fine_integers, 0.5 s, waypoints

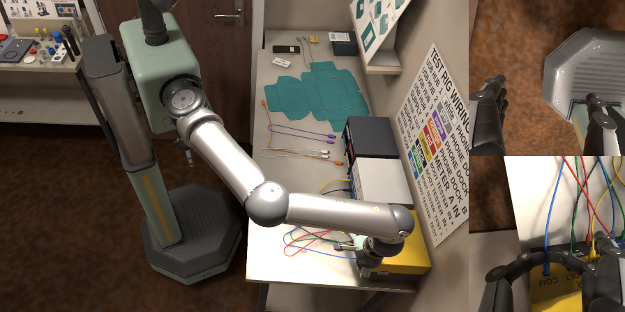R 414 -672 908, 9 17 -98, 39 90 19, 0, tips 0 -11 130, 23 81 143, 0 6 131, -23 86 141. L 97 254 471, 0 0 -100, 0 -100 0, 126, tips 0 76 145, 23 -74 147, 0 -74 147, -23 -74 147. Base. Camera -43 -900 1891, 21 58 -79, 93 -36 -2
41372,-67179,90778,6238,30117,2903,0,0,-1061,12965,2303,8137,14342,0,556,13147,-2303,8622,14128,9705,25402,47056,-31370,-22,45,12610,0,7572,14487,2303,-7405,14655,0,-7405,14655,-2303,-7405,14655,0,0,0

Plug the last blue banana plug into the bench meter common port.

41304,-66919,91320,6151,30109,2867,1538,0,-1792,12916,2303,10215,12893,0,1473,13077,-2303,10288,12861,9724,25406,47052,-31373,-22,54,12610,0,7574,14486,2303,-7405,14655,0,-7405,14655,-2303,-7405,14655,11,-5,4
